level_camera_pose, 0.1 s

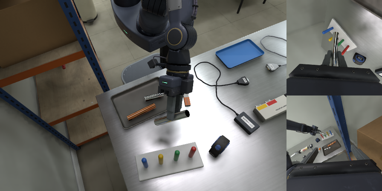R -259 369 705, 21 40 -89, -95 28 -9, 110. L 44 524 249, -11 73 -67, 63 57 52, 21. Camera 716, -8 85 52, 100 9 0
R435592426521540411405528491110 L511631312489573433563557552021

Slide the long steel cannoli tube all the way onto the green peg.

L512629308495569428573552545000
